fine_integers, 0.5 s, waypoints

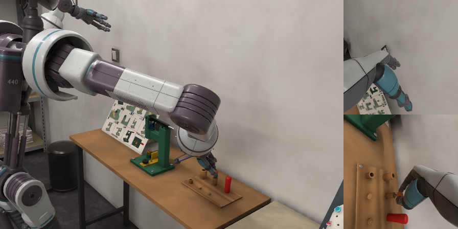R 558 -530 78, 35 -46 -82, 86 51 8, 3, tips 22 41 152, 24 76 155, 9 54 83. L 756 336 645, 48 -84 -27, -71 -55 44, 119, tips 21 14 152, 30 -130 154, 6 -130 154. Base. Camera -735 -1159 837, 78 53 -33, 57 -82 5
55790,-53048,7823,12925,22050,-3048,349,2172,4108,15240,2366,7572,15461,878,5422,8253,75594,33640,64476,19167,-5709,10930,11900,2139,1353,15193,2992,-12959,15360,578,-13010,15448,0,0,0

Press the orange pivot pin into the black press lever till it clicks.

55227,-51837,13257,12873,22093,-2997,0,2452,6709,14315,2851,4875,14381,878,5522,7953,75554,33622,64510,19100,-5811,10924,11900,2133,1349,15194,2993,-12955,15362,578,-13005,15450,3,-20,-6
